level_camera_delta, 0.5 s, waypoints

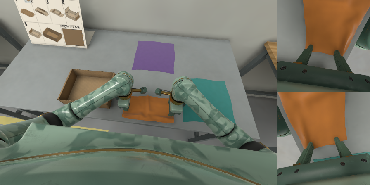R 164 592 209, 0 100 -1, 10 1 99, 61. L -61 592 236, 1 100 1, -12 1 -99, 61. Base. Head 7 63. Camera 1401, 0 89 45, 100 0 0

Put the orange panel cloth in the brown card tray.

R469482487512560507500 L530483509497560498500 B500500500
